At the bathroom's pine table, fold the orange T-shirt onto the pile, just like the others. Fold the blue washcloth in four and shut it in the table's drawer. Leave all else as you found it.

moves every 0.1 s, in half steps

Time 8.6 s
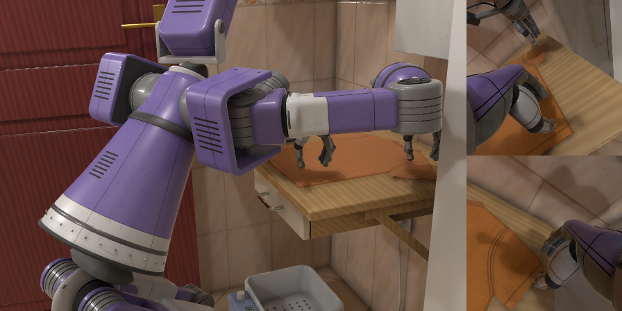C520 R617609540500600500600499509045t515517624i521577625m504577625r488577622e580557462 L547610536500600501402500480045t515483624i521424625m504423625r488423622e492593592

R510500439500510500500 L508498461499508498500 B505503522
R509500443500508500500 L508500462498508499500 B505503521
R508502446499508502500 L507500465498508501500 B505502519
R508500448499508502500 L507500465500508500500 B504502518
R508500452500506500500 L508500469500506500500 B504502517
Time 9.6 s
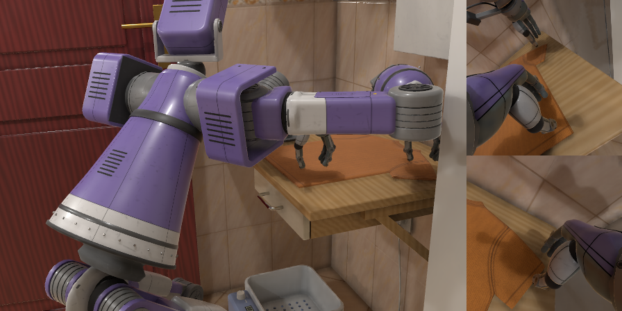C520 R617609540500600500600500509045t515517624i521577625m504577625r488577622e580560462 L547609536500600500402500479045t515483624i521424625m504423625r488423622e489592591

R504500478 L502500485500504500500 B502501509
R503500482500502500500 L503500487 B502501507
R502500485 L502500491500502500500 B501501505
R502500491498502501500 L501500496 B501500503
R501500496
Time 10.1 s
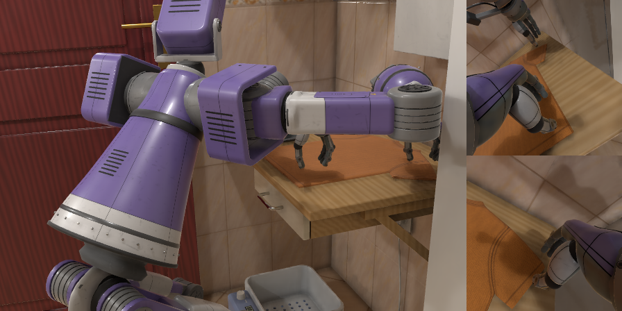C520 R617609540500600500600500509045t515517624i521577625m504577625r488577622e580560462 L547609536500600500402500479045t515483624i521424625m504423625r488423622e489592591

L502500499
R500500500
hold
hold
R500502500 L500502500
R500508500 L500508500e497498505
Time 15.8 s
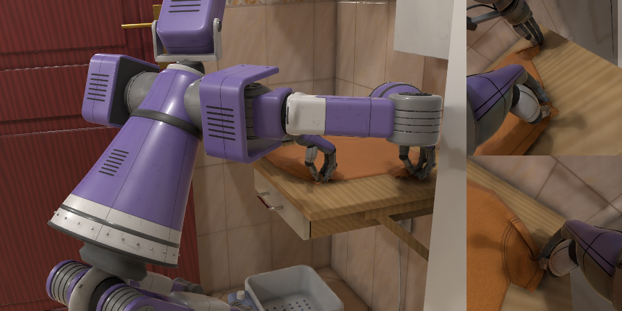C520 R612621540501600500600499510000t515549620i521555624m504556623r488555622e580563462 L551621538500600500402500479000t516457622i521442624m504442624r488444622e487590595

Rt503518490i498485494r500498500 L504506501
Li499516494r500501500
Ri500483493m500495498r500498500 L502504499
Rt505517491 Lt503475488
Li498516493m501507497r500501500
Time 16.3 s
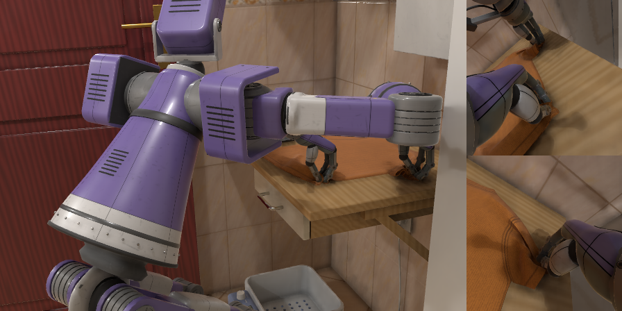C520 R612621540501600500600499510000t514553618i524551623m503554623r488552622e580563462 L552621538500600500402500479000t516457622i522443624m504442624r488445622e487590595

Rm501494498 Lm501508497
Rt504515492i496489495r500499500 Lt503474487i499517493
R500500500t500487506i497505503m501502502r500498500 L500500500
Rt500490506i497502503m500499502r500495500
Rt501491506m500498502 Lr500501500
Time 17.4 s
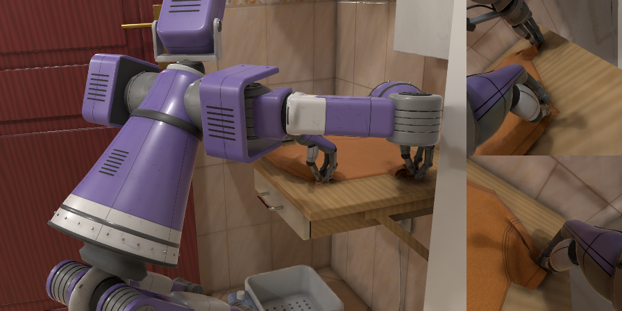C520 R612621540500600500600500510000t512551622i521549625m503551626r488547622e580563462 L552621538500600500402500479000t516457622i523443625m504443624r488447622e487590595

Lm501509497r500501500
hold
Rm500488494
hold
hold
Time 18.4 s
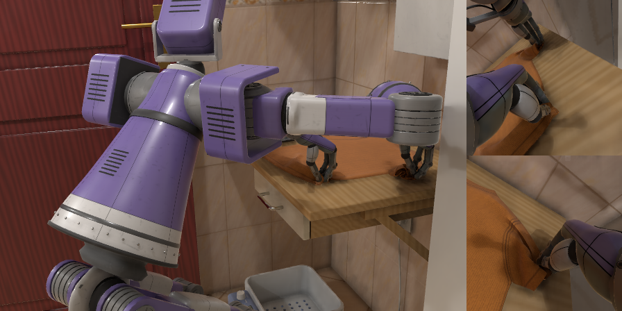C520 R612621540500600500600500510000t513551622i521548625m505551626r488547622e580563462 L552621538500600500402500479000t515457623i521443625m504443625r488448622e487590595

hold
Lt503472486
hold
hold
Lr500501500
Lt503472485
Li497519492
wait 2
Lm501510496
hold
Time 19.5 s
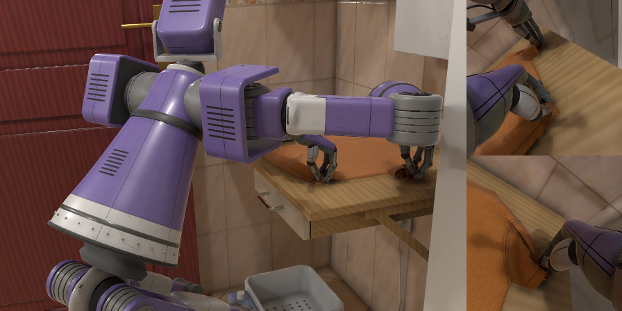C520 R612621540500600500600500510000t513551622i521548625m505552626r488547622e580563462 L552621538500600500402500479000t517457623i526444625m504443625r488449622e487590595

R501502498
R501500498t506523487i498484492m500490494
R502496499t504510495i499495498m500495497r500504500
R502492499t503493501i500504500m500502499r500507500
R504490501t502484503i500510501m501507500r500509500
R504488501t503487503i500507501m500503500
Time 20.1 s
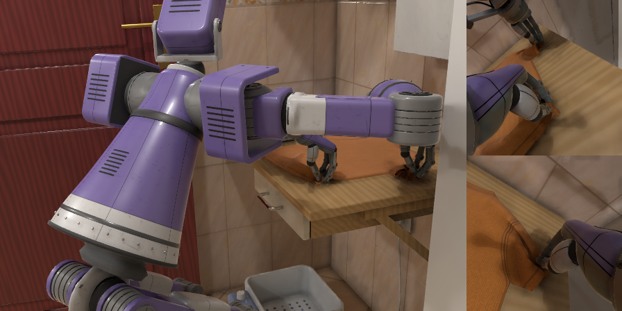C520 R612619540500600500600500510000t512550621i521551625m504554625r488553622e580563462 L552621538500600500402500479000t517457623i526444625m504443625r488449622e487590595

R502488501t503483503i500510500m500507500r500508500
R502488501t502492502i500504500m500503500r500504500
R502488501t500491500i500508499m500508499r500508500
R502488501t500497500i500503500m500503500r500503500
R501488504t500492500i500507500m500507500r500507500
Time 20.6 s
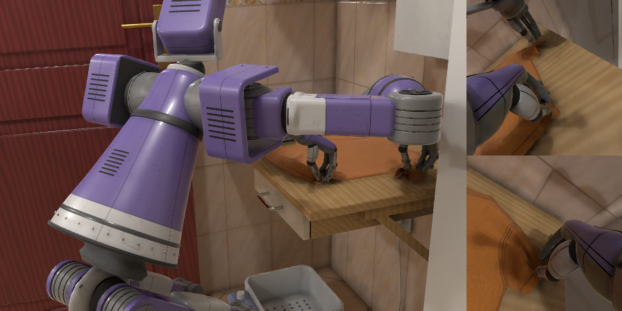C520 R613616540500600500600500510016t515532624i521563625m504563625r488563622e580562462 L552621538500600500402500479000t517457623i526444625m504443625r488449622e487590595

R499490504499500498500t500497500i500502500m500502500r500503500
R500490506t500492500i500507500m500507500r500508500
R500490506t500497500i500503500m500503500r500503500
R499492504t500492500i500508500m500508500r500508500
R499492504501500498500t500497500i500503500m500503500r500502500
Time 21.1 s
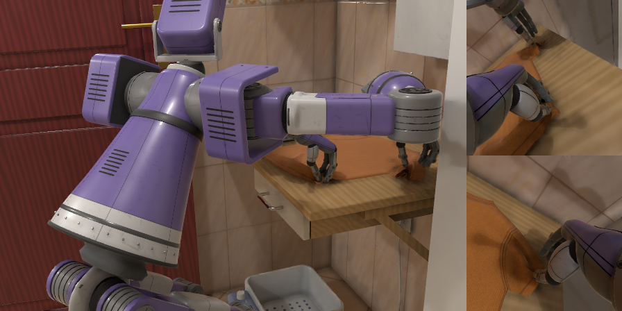C520 R613613542501600500600499510030t515524624i521570625m504570625r488570622e580562463 L552621538500600500402500479000t517457623i526444625m504443625r488449622e487590595

R499494504t500492500i500508500m500508500r500507500
R501496502t500489500i500511500m500511500r500510500
Rt500486500i500513500m500513500r500513500
Rt500490500
R500500500
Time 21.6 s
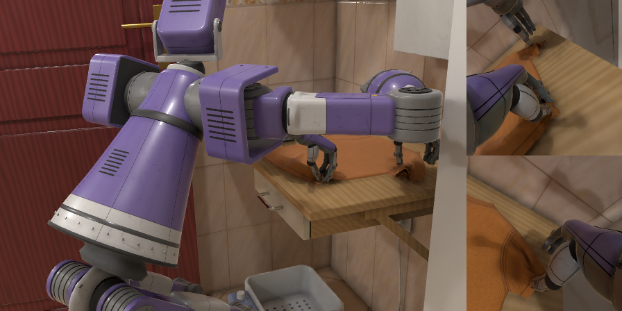C520 R613612542502600500600498510060t515509625i521585625m504585625r488585622e580562464 L552621538500600500402500479000t517457623i526444625m504443625r488449622e487590595

hold
R498502501t500503500i499497500m500497500r500498500
R496504499t500503500
R493506498t500505500i500495500m500495500r500495500
R493506498t500504500i500498500m500499500r500496500
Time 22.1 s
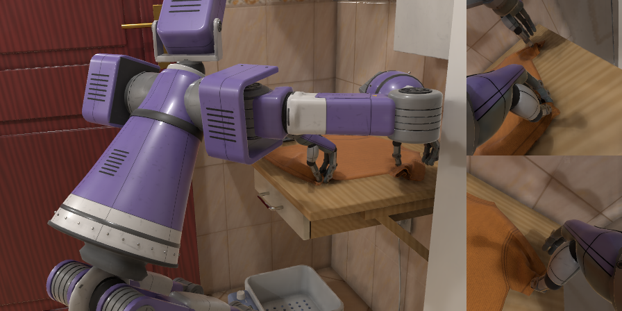C520 R612613542502600500600498510055t515511624i521582625m504582625r488583622e580562463 L552621538500600500402500479000t517457623i526444625m504443625r488449622e487590595

R491508498499502498500t501513499i500493500m501497500r500494500
R491508496t500503500i500496500m500496500r500496500
R491510498t500504500i500495500m500495500r500495500
R496514499i500497500m500495500
R498516501t500502500i500498500m500499500r500497500
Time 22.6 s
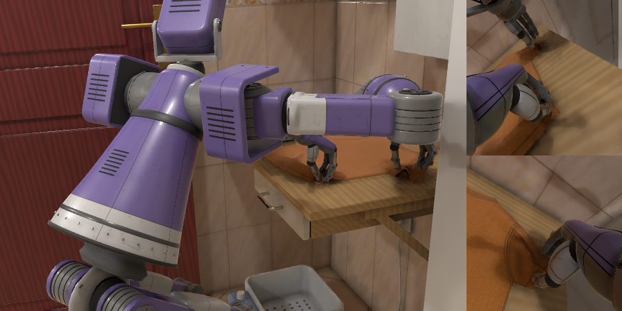C520 R610616541503600500600497509043t515518624i521575625m504576625r488576622e580562463 L552621538500600500402500479000t517457623i526444625m504443625r488449622e487590595

R500516500t501512498i500494499m500497499
R500514500t500501500i500499500m500498500
R500512500t500505500i500496500m500497500r500495500
R500512500t499495501i500502501m500499501r500499500
R500510500i500501500
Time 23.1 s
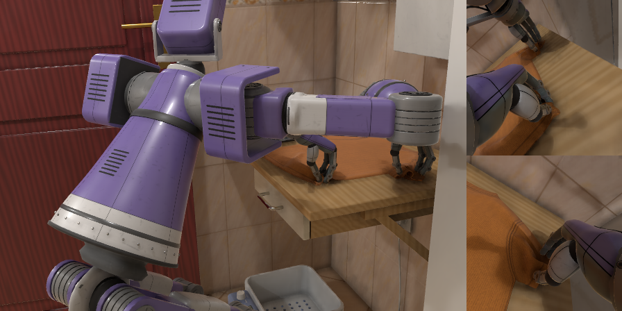C520 R610619541503600500600497509036t515522624i521572626m504574625r488572622e580563463 L552621538500600500402500479000t517457623i526444625m504443625r488449622e487590595

R500508500r500502500
hold
hold
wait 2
R502502499
R502506499
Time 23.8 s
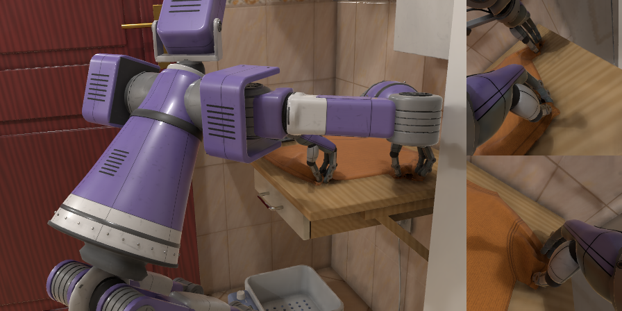C520 R610620541503600500600497509039t515520625i521573625m504574626r488574622e580563463 L552621538500600500402500479000t517457623i526444625m504444625r488449622e487590595

hold
R500506500
R500508500
hold
R500506500
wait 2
Rt501504500i500499500m500498500r500496500
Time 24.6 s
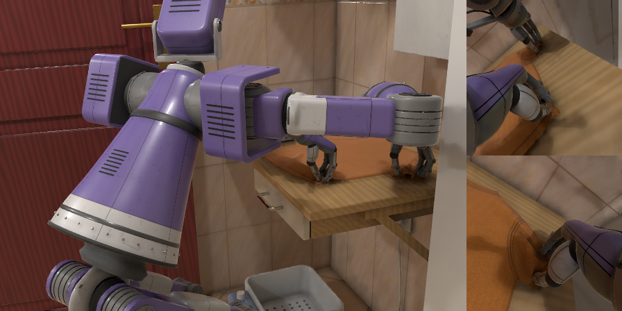C520 R610621541503600500600497509039t514520624i521573625m504574626r488574622e581564464 L552621538500600500402500479000t517457623i526444625m504444625r488449622e487590595

Rt501511498i500495499m500496499r500494500
Rt502518496i500491498m500494498
Rt502518495i500490498m500494498r500496500
R500504500t502519494i500489497m500493498r500497500
R498504501t501511497i500492499r500497500
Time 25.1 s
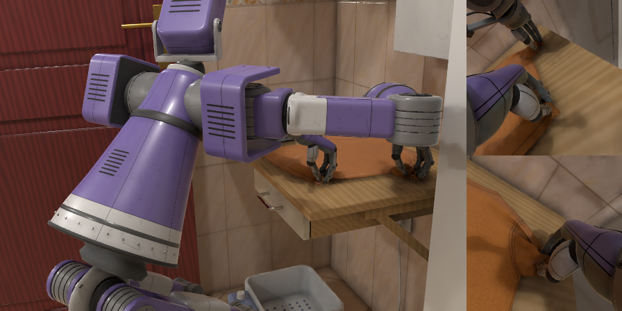C520 R610621541503600500600497509006t517542619i521561622m504565623r488567622e581564464 L552621538500600500402500479000t517457623i526444625m504444625r488449622e487590595

Rt500503500i500497500m500497500r500497500
R499504498t499497502i500500501m500499501r500496500
R499506498t499495502i500501501r500496500
Rt499494503r500496500
Rt499494502i500502501m500500501
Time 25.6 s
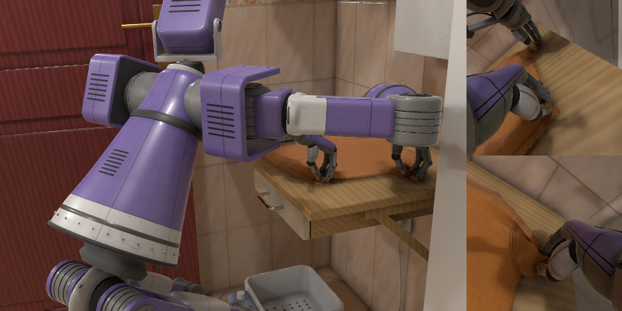C520 R610621541504600500600496509009t516538622i521561624m504563624r488561622e580564464 L552621538500600500402500479000t517457623i526444625m504444625r488449622e487590595

Rt499494502i500503501
Rt499494502
Rt499493502i500504501m500502501r500503500
Rt499495502r500501500
R498506499t500499500i500500501m500500501r500499500
Rt500504499i500497500m500498500r500498500
hold
Rt501511497i500493498m500496499
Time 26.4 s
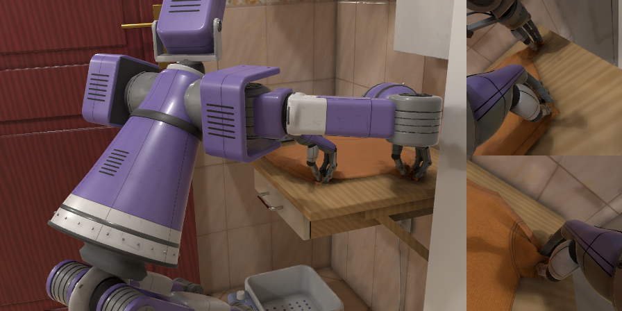C520 R609621541504600500600496509009t516538622i521562625m504563625r488560622e580564464 L552621538500600500402500479000t517457623i526444625m504444625r488449622e487590595

R498506499t501515495i500491497m500495498r500499500
Rt502521490i499487495m500493497
R498506499t502521490i499486495m501493498r500498500
R498506499i499485495m501493498
R498506499t503521490m501493498r500498500
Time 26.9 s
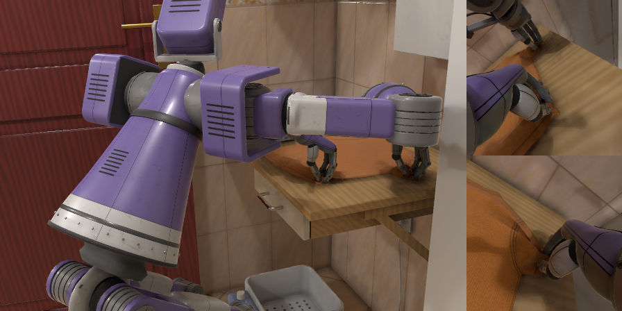C520 R609621541504600500600496509001t516544621i520560624m505560624r488558622e580564463 L552621538500600500402500479000t517457623i526444625m504444625r488449622e487590595

Rt503522489i500484494m500492497r500498500
R496508499i500483494m500491497r500498500
Rt503523488r500498500
hold
R500506500t502524488i498483493m500491497r500498500
hold
Ri498482493m500491496
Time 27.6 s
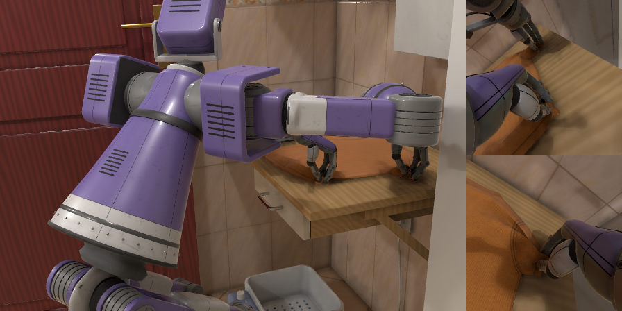C520 R609621541504600500600496509000t516543622i521559625m504558625r488555622e580564464 L552621538500600500402500479000t517457623i526444625m504444625r488449622e487590595

Rt503525487r500499499
Rm501491496
R499508498r500499500
hold
R499500498498500501500 L500500500498500499500
R498490501496500499500i499481492 L501494502495500497500e495492512
R499478504493500498500m500491496 L499488504493500498500e494482516
R500470506491500498500t503526487 L497482505491500498500i494518492e493482519
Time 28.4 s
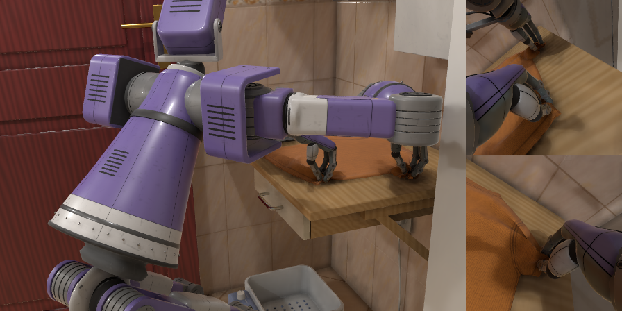C520 R608619542504600498599496509000t517543622i522559625m504558625r488554622e581563465 L552620538501600497402501479000t516456623i526444625m504443625r488449622e487588597

R499466511491500498500 L498480507489500497500e489484520
R496466516489500499500 L498482507489500497500e486484523
R495464518489500497500m501490496r500499500 L499482511488500495500i499520491e483488521
R496466522489500497500 L497482511486500495500t506473486
R493466527489500497500 L496480516487500497500
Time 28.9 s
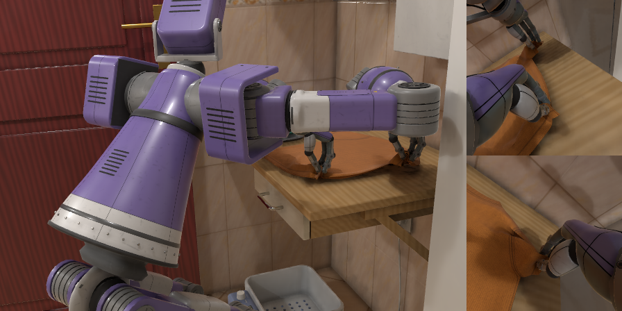C520 R608610545506599488599495510000t517543622i522559625m504558625r488553622e583561472 L551615540505599487402502479000t513456622i519443625m504443625r488449622e483586602

R492466531488500495500t502526486 L494482516487500497500
R491468536486500495500 L493484521486500495500
R489470542486500495500 L492484523484500496500
R486476547486500495500 L492486525484500496500
R485480550486500495500 L492488525484500496500
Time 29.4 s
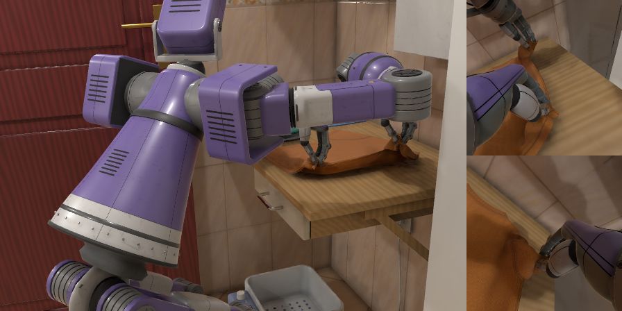C520 R605602555510597477599492510000t517543622i522559625m505558625r488553622e585557488 L550610545508596474402502479000t513456622i519443626m504443625r488449622e475588608

R484484554486498495500e494478576 L493492527484500494500
R484488556486498495500e489468574 L492494529484500494500
R484494554486500495500e484466577 L491496527484500496500
R484500556486500495500e480472578 L492498529484500496500
R489502544491500496500e483482559 L494500522489500497500
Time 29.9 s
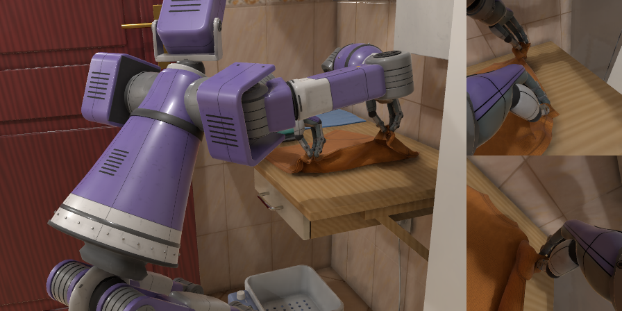C520 R601599569514592464599490512000t517543622i522559625m505558625r488553622e582550509 L548608552512591460402503478000t513456622i519443626m504443625r488449622e464592612

R493500521e489488528 L497500511495500497500
Re498496507
hold
hold
hold
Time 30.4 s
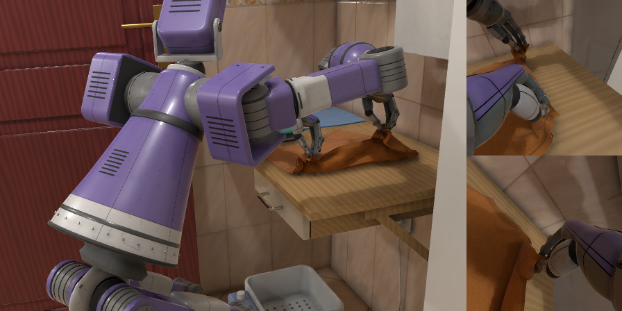C520 R601599571514592463599489512000t517543622i522559625m505558625r488553622e580549512 L548608553513590458402504478000t513456622i519443626m504443625r488449622e462593613

hold
hold
R496504524493500498500e486490533 L495502512493500498500
R490508546488500495500e473486566 L492504523487498497500
R486514554486500495500e465482570 L490508530484498496500
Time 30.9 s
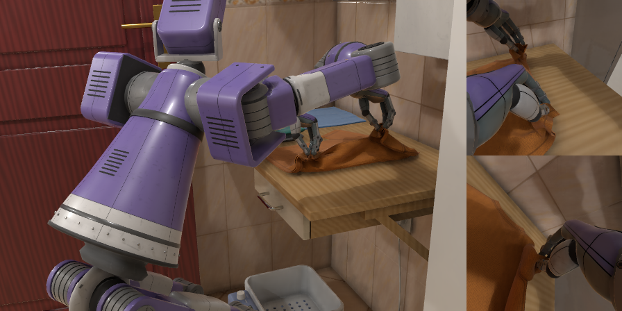C520 R599600577516589458599488512000t517543622i522559625m505558625r488553622e578547519 L547609556514587453403504477000t513456622i519443626m504443625r488449622e459595614

R488520547488500495500e465490568 L492512525486500495500
R490524540488498495500e468504563 L493512521486500495500
R489528536489498497500e471518552 L495512518486500495500
R490532532489500497500e472524549 L495516518486500495500
R493532527488500495500 L496516516486500495500
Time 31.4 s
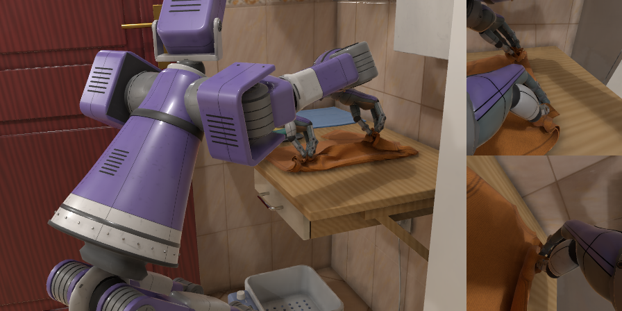C520 R597607587519583448598487514000t517544622i522559625m505558625r488553622e570549534 L545612561518580443403505477000t513456622i519443626m504443625r488449622e449599615

R496532522490500494500 L497514511486500495500
R497534518491498496500 L496516509489500497500
R497532513491498498500 L498516507489500497500
R498530509491500498500 L497514505489500497500
R498526507493500496500 L499514502491500496500
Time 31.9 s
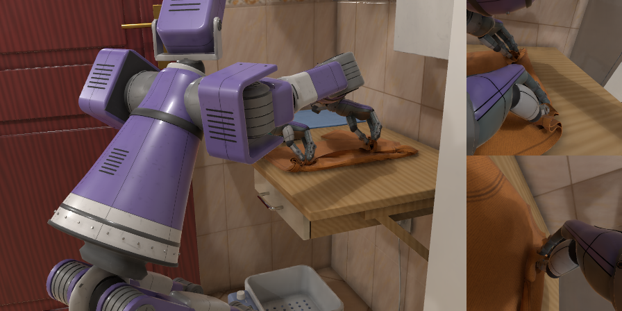C520 R596615590521578441598485515000t517544622i522559625m505558625r488553622e564556543 L544616563520573434403505477000t513456622i519443626m504443625r488449622e444603614

R499524504493500496500 L499512502493498498500
R500514500 L500508500496500499500
R500506500
hold
L500500500
L500500500498500501500
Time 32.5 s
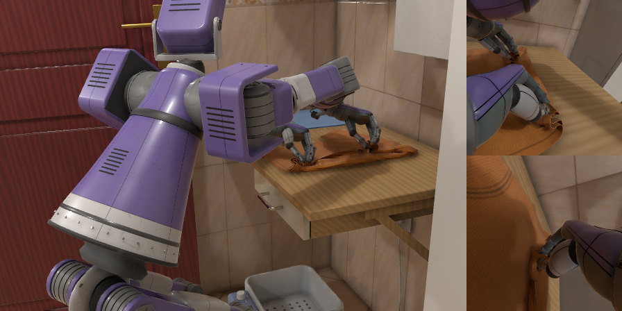C520 R596618591522576439598484516000t517544622i522559625m505558625r488553622e562559545 L544617563520571432403505476000t513456622i519443626m504443625r488449621e442605613

R500496500496500499500 L500498500493500498500
R501494498491500498500 L500496500486500495500
R499492498489500497500 L498496501482500495500
R499488498486500495500 L498494499478500494500
R499486498484500496500 L499494496473500493500
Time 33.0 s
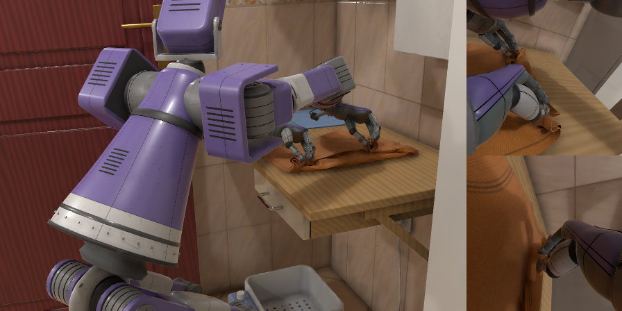C520 R596615590524569432597484517000t517544622i522559625m505558625r488553622e560559547 L544615562523559423403506476000t513456622i519443626m504443625r488449622e440607612

R501486498484500496500 L499494498473500491500
R501488498484500494500 L499494498471500492500
R501488498484500494500 L499492496471500492500
R501488498484500496500 L499492498473498491500
R499488496484500496500 L499494498475498492500e490522486
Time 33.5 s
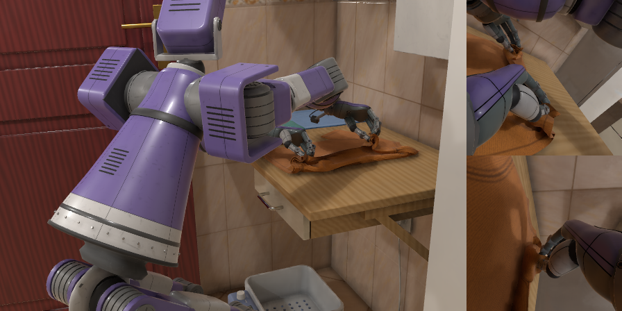C520 R597611589526558423597483520000t517544622i522559625m505558625r488553622e556561551 L544612561527536411404507474000t513456622i519443626m504443625r488449622e436614607

R499490496486500495500 L499496496479500493500
R502492499491498496500 L499498496484500494500
R502494499496500499500 L499498498491500496500
hold
hold
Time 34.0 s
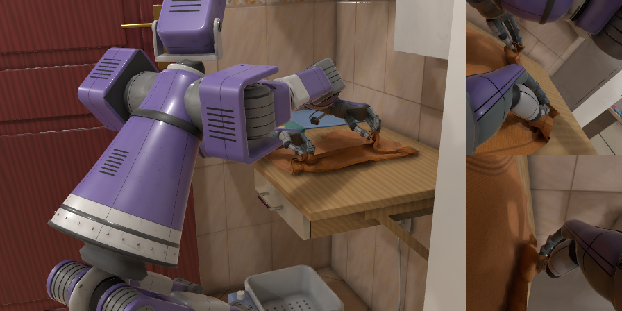C520 R597610588527553419596482521000t517544622i522559625m505558625r488553622e554561552 L544611560528526408404507473000t513456622i519443626m504443625r488449622e435617604

hold
R499502504502500499500 L497500505
R498506509504500501500 L495500512502500501500
R497508513507498502500 L494502516
R495508514507498502500 L495502514504500501500
R497508513506500500500 L495504512505502503500
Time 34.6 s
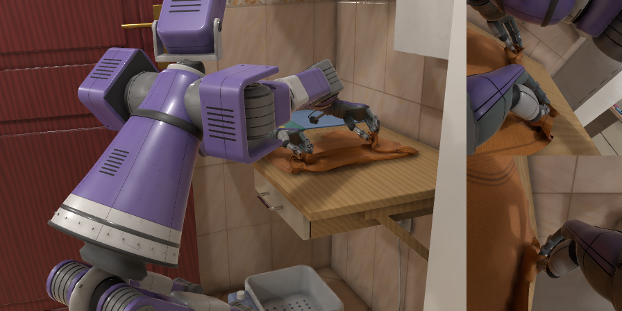C520 R596611591527556422596483521000t517544622i522559625m505558625r488553622e553562553 L543612563528528408404507473000t513456622i519443626m504443625r488449622e434616605

R497508513506500500500 L495502514
R497508513507500502500t501518491i498485494m500493496r500501500 L494502516502500501500t505481491i501516494m501508496r500498500
R497506511507500502500t499503499i498494498m500498499r500505500 L494502516504500501500t503496499i502507498m501503499r500495500
R496502516512500505500t498490502i499501500m499503500r500508499e496492501 L490498524509500504500t502511502i502497500m500496500r500492500
R497496519518500505500t498490502r500506500e500482500 L488496532516500504500t501509502i500499500m500499500r500494500
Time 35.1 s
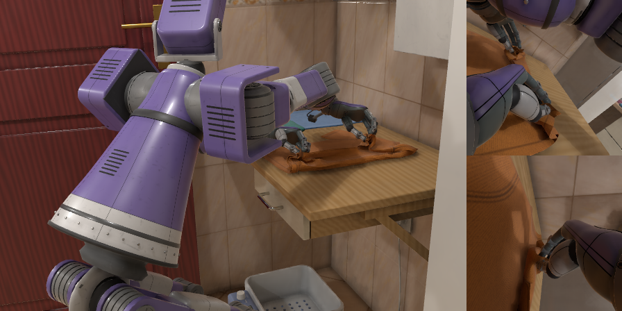C520 R596613594526562426597483519002t516541623i521559625m504558625r488557622e551563554 L542612567527533409404506474001t514458623i521443626m504442626r488444621e432614607

R496492522521500507500t499485502i500506500m500508500r500508500 L488492530518500505500t501515501i500493499m500493499r500491500
R495492520521500507500t500494501i500502500m500502500r500502500 L490490525518500505500t500505501i500498500m500499500r500497500
R497490518522500506500t500493500i500506500m500506500r500507500 L495490518518500505500t500507500i500493500m500494500r500494500
R497488513522500506500t500499500i500502500m500501500r500502500 L497488511518500505500t500501500i500497500m500498500r500498500
R498486509521500507500t500494500i500507500m500507500r500508500 L498486509518500505500t500507500i500492500m500492500r500492500
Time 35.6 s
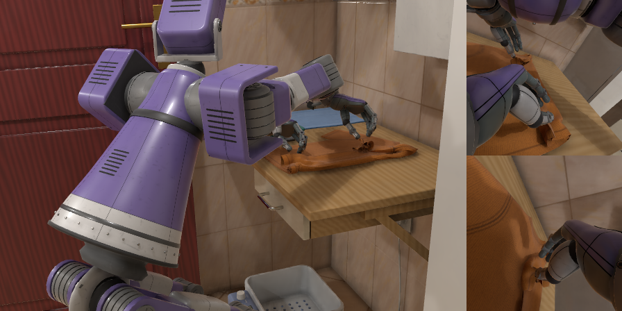C520 R594611600522577440598485516022t515528624i521565625m504565625r488566622e554558552 L539610574525548416403506475020t515471624i521436625m504436625r488436622e431607613

R496486509521500507500t500498500i500502500m500502500r500502500 L498488509518502505500t500501500i500499500m500498500r500498500
R496486509521500507500t500493500i500507500m500507500r500507500 L498488509518502505500t500506500i500494500m500494500r500494500
R498486507521500507500t500498500i500501500m500501500r500501500 L498488509519500507500t500502500i500499500m500498500r500498500
R498486509521500507500t500493500i500507500m500506500r500506500 L500486508518500505500t500507500i500493500m500493500r500493500
R498486509521500507500t500498500i500502500m500501500r500501500 L500488508518500505500t500502500i500499500m500498500r500498500
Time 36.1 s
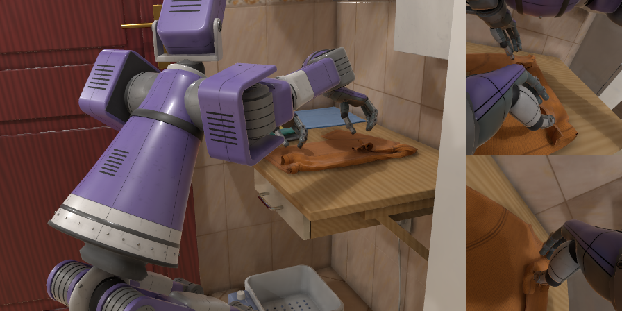C520 R593608603517588455598488514033t515522625i521571625m504571625r488572622e560553546 L539608577522563425403505476032t515476624i521430625m504429625r488429622e433601617

R498486509521500507500t500494500i500506500m500506500r500506500 L498488509518500505500t500507500i500494500m500494500r500494500
R498486507522500506500 L498486509518500505500
R498486507522500506500 L498488509518500505500i500496500
R498488507521500507500r500501500 L498488509518500505500i500498500e510470514
R498492507512500505500 L499492504511500503500
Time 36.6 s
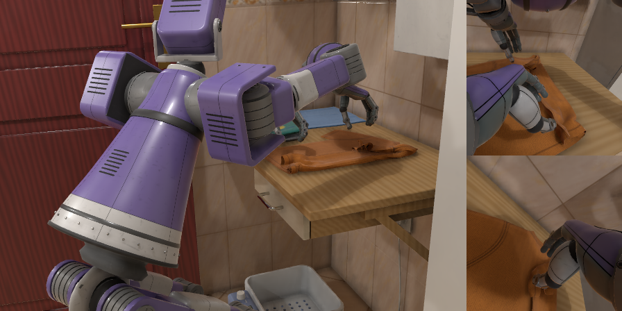C520 R593605605512596474599491512045t515517625i521577625m504577625r488577622e565550540 L538605579519575437403505477044t515483624i521424625m504424625r488423622e436594620

R499498502
hold
hold
R502500493501494502500
R505500486503486503500
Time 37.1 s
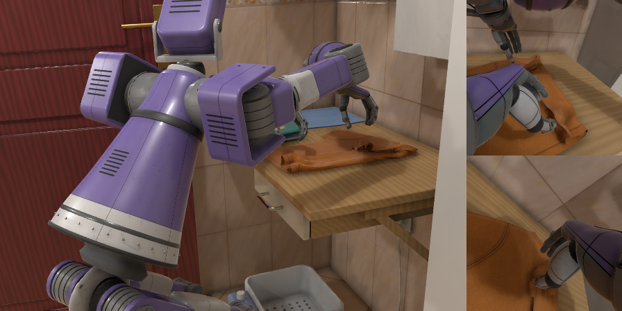C520 R593605605511596476599492515045t515517625i521577625m504577625r488577622e566550539 L538605580518576438403504477045t515483624i521423625m504424625r488423622e436593621

R504500478503480503500e530486458
R504500476504478505500e531486454
R503500474504476505500e533490447
R505500474504474505500
R506498469504470507500
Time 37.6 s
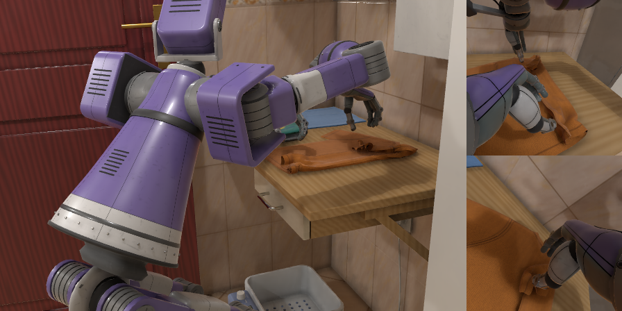C520 R594604599512598482593495536045t515517625i521577625m504577625r488577622e575547526 L538604579518576438403505477045t515483624i521423625m504424625r488423622e436593621

R507500467504468507500
R507500467504468507500
R505500465505468509500
R506500463507466509500
R506498463507466509500e518504422
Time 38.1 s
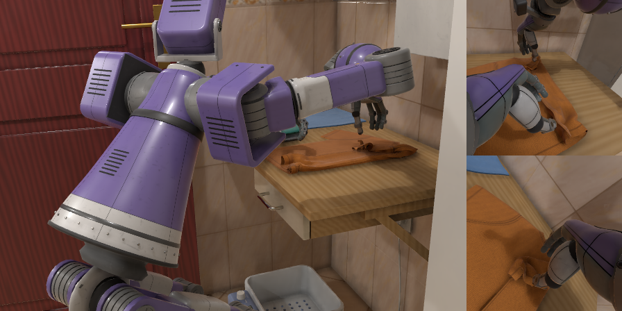C520 R595605590510599490578498562045t515517625i521577625m504577625r488577622e582549506 L538605579518576438403504477045t515483624i521423625m504424625r488423622e436593621

R507498465506466507500
R507498465504466507500
R507502465504466507500
R507500467505468509500
R508500469504470507500
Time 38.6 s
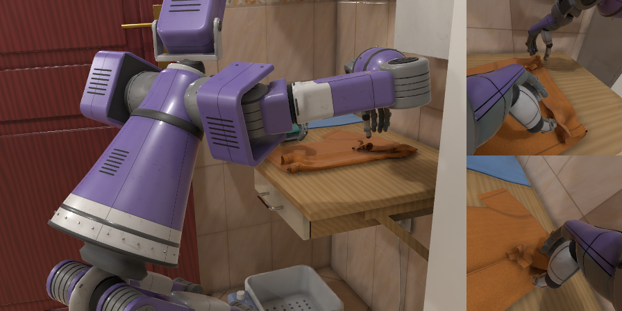C520 R597604581506600497556499583045t515517625i521577625m504577625r488577622e584552488 L538605579518576438403504477045t515483624i521423625m504424625r488423622e436593621

R507500471506472507500
R505500474504474507500
R506500478504476505500
R505500480503480503500
R503500482501484504500
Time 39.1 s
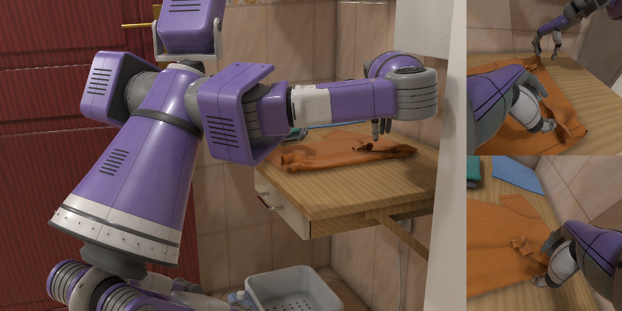C520 R598604575502600501537498593045t515517625i521577625m504577625r488577622e584555477 L538605579518576438403504477045t515483624i521423625m504424625r488423622e436593621

R501500489501490504500
hold
hold
hold
R499504504506494498500
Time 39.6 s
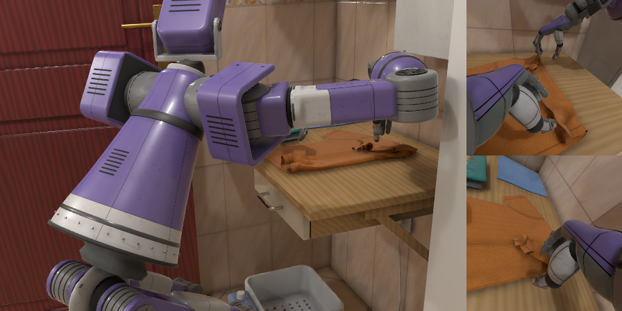C520 R598604574501600502533498594045t515517625i521577625m504577625r488577622e583555476 L538605579518576438403504477045t515483624i521423625m504424625r488423622e436593621

R498506507512486499500
R498508507516484498500
R498506509518484497500
R496506509516484500500
R496508509516484500500
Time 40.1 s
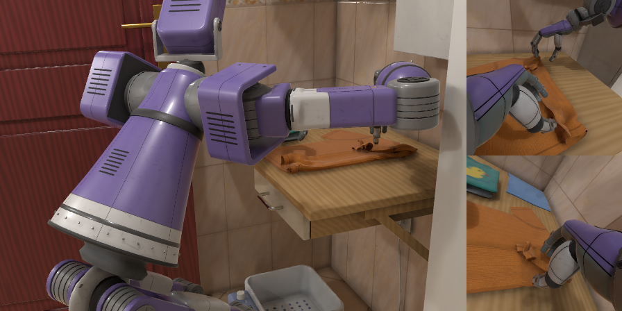C520 R597606577501599516519484597045t515517625i521577625m504577625r488577622e583558472 L538605579518576438403504477045t515483624i521423625m504424625r488423622e436593621

R496508509516482498500
R498508507516482498500
R498508509516484500500
R496510509516484500500
R496510509516484498500
